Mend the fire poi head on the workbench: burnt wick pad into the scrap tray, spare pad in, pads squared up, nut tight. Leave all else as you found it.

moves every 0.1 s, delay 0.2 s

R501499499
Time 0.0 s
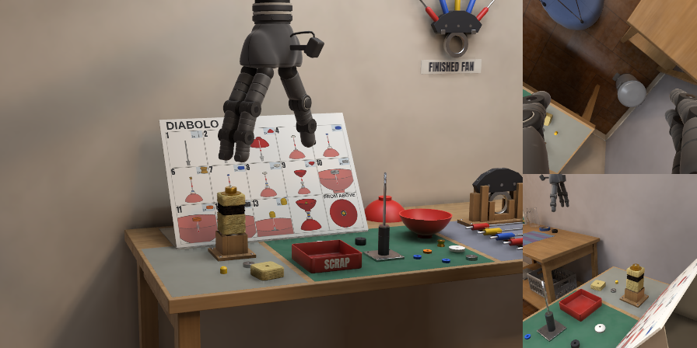C511 R505540539501600499436500423152t500408677i515590678m485590678e575434620

R501499499
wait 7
R501499501t500501500i500499500m500499500
R499499511500502500500t500509500i500491500m500491500e506493504
R497499524501504501500t500512500i500488500m500488500e512486508
R495499540501506501500t500511500i500489500m500489500e513490519
R493501550500508500500t500509499i500490499m500490499e512500529
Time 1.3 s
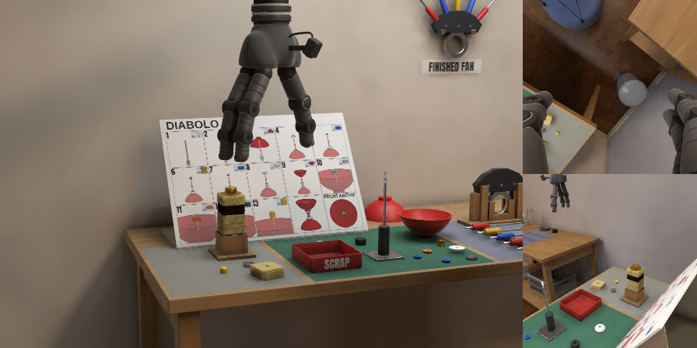C511 R504541542501600500435500424149t500414677i515585679m485585679e576433620

R492503556499509500500t500507500i500490500m500490500e511506534
R492504556500509500500t500506500i500496500m500496500e511507533
R492504555501509500500t500506500i500496500m500496500e511504528
R492506554501510500500t500501501i500495500m500495500e514495519
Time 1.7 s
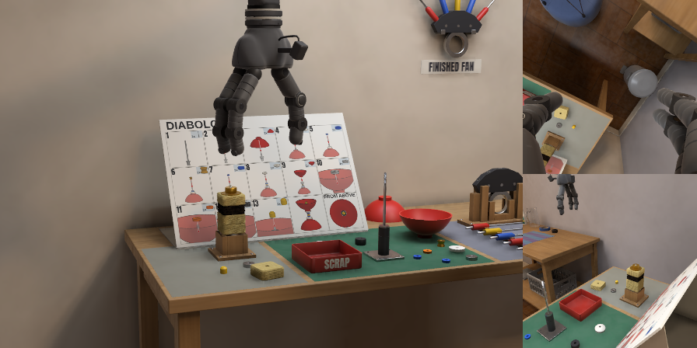C511 R501542564500600499427500432123t500425677i515571678m485571678e582431631

R492507554501510500500t500498500i500498500m500498500e514495517
R492506554501509500500t500502500i500499500m500499500e511503521
R492509554501509500500t500510501i500493501m500493501e507510524
R491510555501509501500t500503499i500500499m500500499e506511523
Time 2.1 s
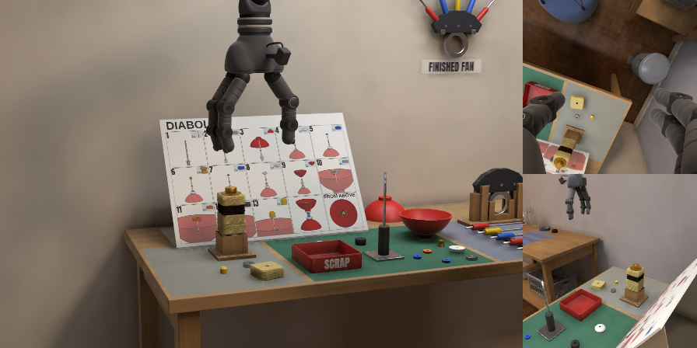C511 R498545588501600500418500443118t500427677i515568678m485568678e588430641

R491511554501509501500t500505500i500495500m500495500e506512522
R492512553500509500500t500497499i500504500m500504500e505514520
R493513550501508500500i500503500m500503500
R493513545501508500500
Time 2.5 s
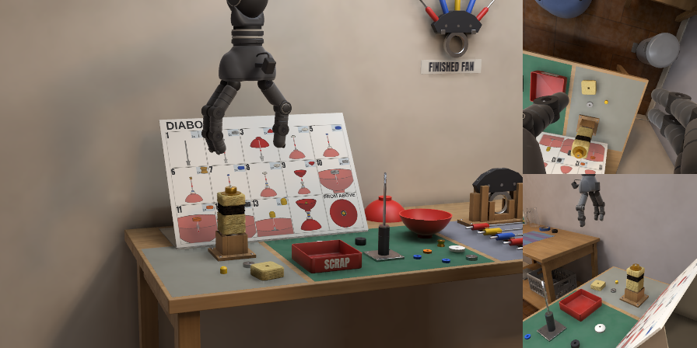C511 R494550611500600499411500455109t500433677i515565678m485565678e592434651

R495512534501506500500
R496509522501504501500
R498504510
hold
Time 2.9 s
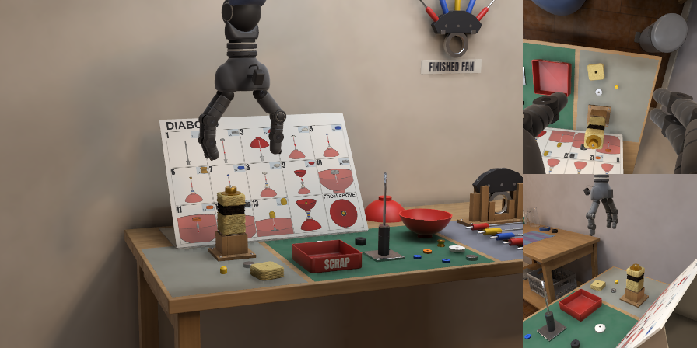C511 R491556629501600499407500464114t500431677i515568678m485568678e593440658

hold
hold
hold
hold
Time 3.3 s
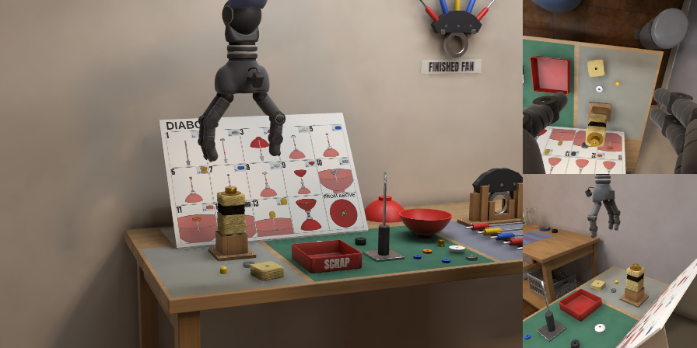C511 R491556631500600500406500465114t500431677i515568678m485568678e594441659

R500499497
hold
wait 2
R499498508500507500500t500510500i500492500m500492500
R496499518500515500500t500513500i500489500m500489500
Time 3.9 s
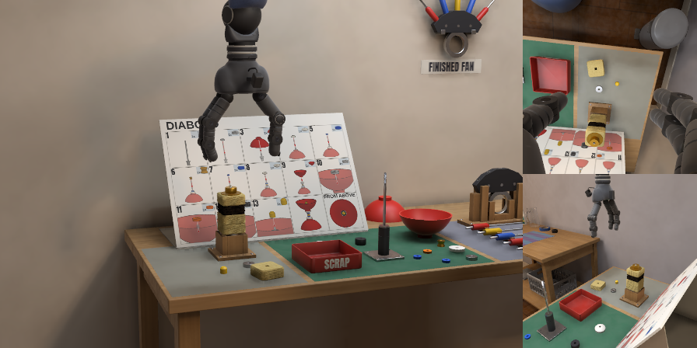C511 R491556631500600500406500465114t500431677i515568678m485568678e594441659

R494501531500525500500i500488500m500488500e498514508
R492504540500533500500i500488500m500488500e496518509
R491506545500536500500t500503500i500488500m500488500e496522511
R491509544501536500500t500503500i500488496m500488496e494525510
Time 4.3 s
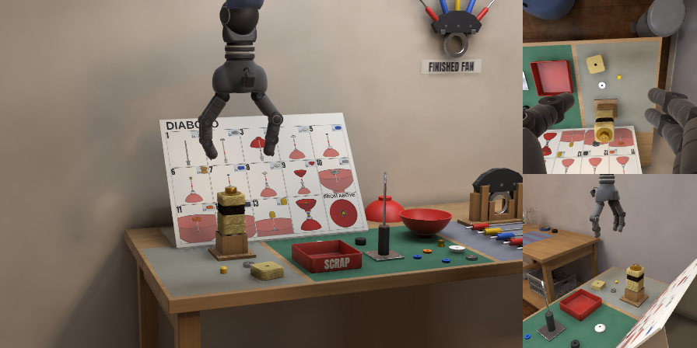C511 R489557638500600500401500485094t500442677i515559678m485559678e594444662

R491513544501535500500t500506500i500488490m500488490e493527509
R492517542501533501500t500508499i500488484m500488484
R492524538501531501500t500511492i500489486m500489486
R493531532501528501500t500512487i500490491m500490491
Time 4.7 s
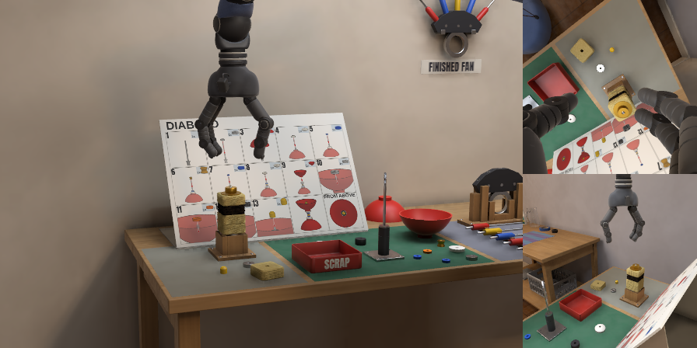C511 R486561658501600499407501538075t500446677i515543674m485543674e592453666

R496535521501522500500t500512484i500490497m500490497
R498533511501515500500t500511488i500497499m500497499e493527503
R499524503502507501500t500508494i500496500m500496500
R501514499t500506498
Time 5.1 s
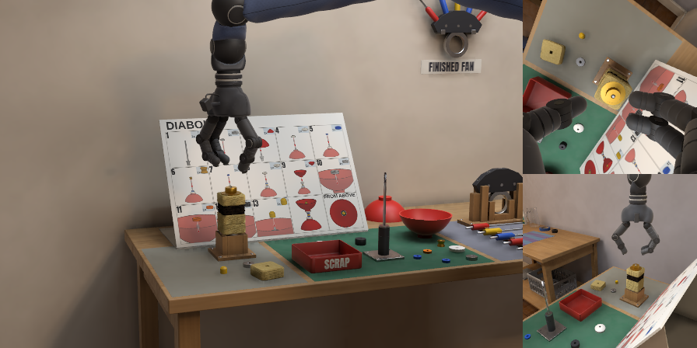C511 R483574673501600499430501572046t500461665i515530660m485530660e590467671

R501505498t500505500
R501501499500500500500t500497503
R500499499t500501500i500495498m500495498
Rt500503500i500499500m500499500
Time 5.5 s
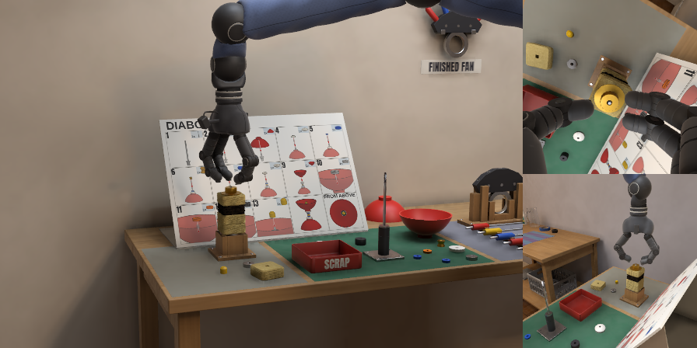C511 R483582674500600500435500576034t500470658i515526660m485526660e590471672

R500499498
R501500498
R502502498
R502504498
